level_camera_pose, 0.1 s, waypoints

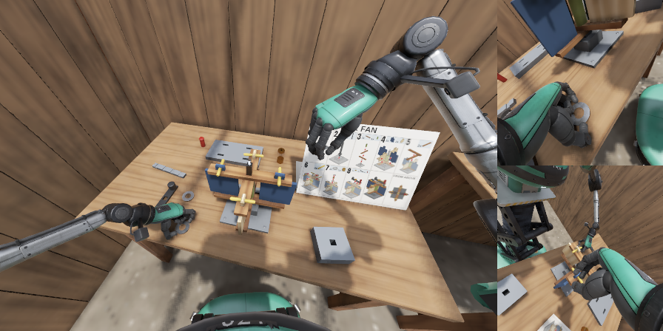R 177 255 286, 0 100 0, -96 0 -28, 11, tips 15 34 124, 24 60 125, 7 60 125, -10 40 66, -21 39 60. L -232 593 244, 17 97 -17, -68 -1 -74, 28, tips 16 -17 107, 16 -77 108, 7 -44 74, -10 -40 66, -22 -39 60. Base. Head -3 41. Camera 591, 0 73 69, 100 -1 0
R544564322500600500404500472011t500500500i500500500m500500500r500500500l500500500 L442648311517597483432499426028t500500500i500500500m500500500r500500500l500500500 B500500500 E500500

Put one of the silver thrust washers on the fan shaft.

R544564322500600499404500472011t500499500m500502500 L442649311518597483432500427011t501487497i502512496m500500497r500500498l501500498
